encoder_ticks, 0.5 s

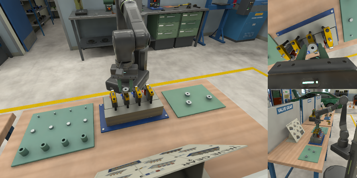R joints -39 16 97 0 68 -165, 397 189 166, 0 0 -100, 40 -92 0, 37. Torso joints 425. Base. Camera 819 437 561, -70 -34 -63, -43 90 -1
1604,2226,3151,2047,2817,174,37,425,0,0,2048

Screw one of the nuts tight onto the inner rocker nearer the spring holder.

1605,2225,3151,2048,2818,175,25,425,0,0,2048
